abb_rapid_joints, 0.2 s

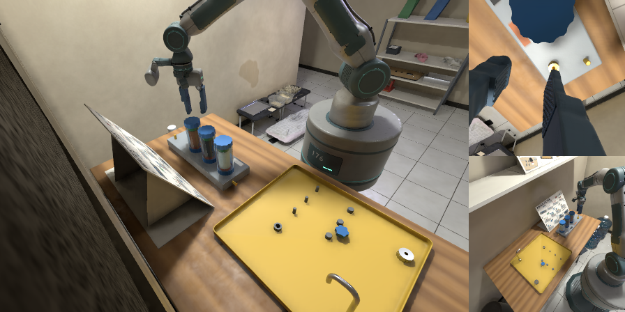R joints 38 35 86 -1 58 100, 509 -381 167, 0 -2 -100, 67 -74 1, 41. Torso joints 142. Base. Camera 857 328 569, -47 -61 -64, -77 63 -4
MoveAbsJ [38.1,34.9,86.3,-1.1,58.1,100.2], vmax, fine, tool0;
g_MoveTo 41.0;
Set_torso [142.0];
Set_base [0.0,0.0,0.0];

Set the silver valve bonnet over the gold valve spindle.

MoveAbsJ [34.6,29.1,92.9,-0.8,57.5,99.5], vmax, fine, tool0;
